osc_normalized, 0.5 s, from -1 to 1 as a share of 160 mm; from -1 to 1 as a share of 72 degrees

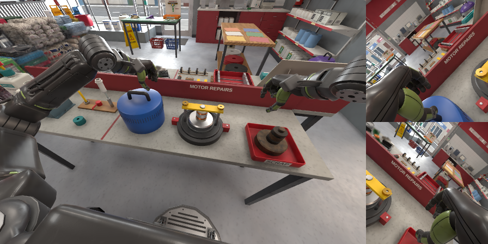R 488 -207 253, 23 5 -97, 95 20 24, 29, tips 15 16 124, 15 77 125, 7 43 74, -10 40 66, -22 39 60. L 537 236 249, 27 -6 -96, -93 26 -28, 38, tips 15 -20 125, 21 -73 125, 4 -73 126, -12 -74 122, -28 -78 109. Base. Camera 100 15 520, 66 13 -74, 19 -98 0

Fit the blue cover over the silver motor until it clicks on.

[-0.060, -0.248, 0.045, 0.008, -0.037, 0.008, 0.39, 0.000, 0.000, 0.000, 0.000, 0.000, 0.000, 0.000, 0.000, 0.000, 0.000, 0.000, 0.000, 0.000, 0.000, 0.000, 0.033, 0.415, -0.021, -0.013, -0.039, 0.104, 0.37, 0.001, -0.021, -0.001, 0.000, 0.014, -0.001, 0.000, 0.027, -0.001, 0.000, 0.020, 0.000, 0.001, 0.018, -0.003, 0.000, 0.000, 0.000]
